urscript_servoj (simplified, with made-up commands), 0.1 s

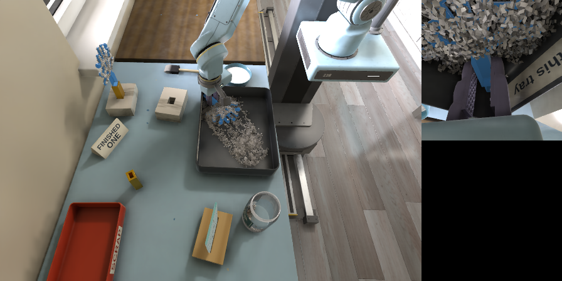R joints 77 54 28 87 -42 54 83, 357 -500 18, 4 3 -100, 68 -73 0, 17. Torso joints 486. Base. Camera 865 -498 614, -51 0 -86, -2 100 1
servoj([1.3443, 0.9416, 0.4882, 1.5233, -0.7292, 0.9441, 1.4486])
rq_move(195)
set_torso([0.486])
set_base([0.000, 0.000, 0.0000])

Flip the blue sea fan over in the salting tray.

rq_move(255)
